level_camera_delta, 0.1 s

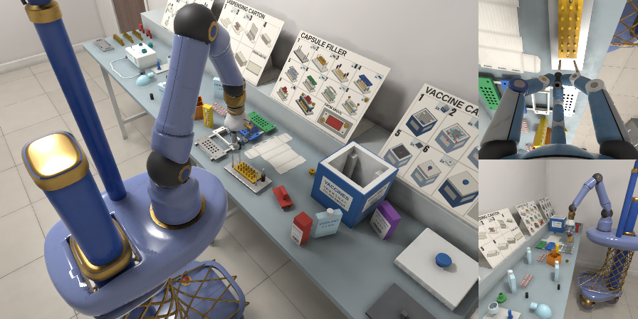R -2 791 909, 6 100 2, -97 6 -22, 9, tips 0 -14 146, 10 6 145, -10 6 145. Base. Camera 906, 0 69 72, 100 0 0

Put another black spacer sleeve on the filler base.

R500500500500500500491t500513493i487490491m514490491 B500500500
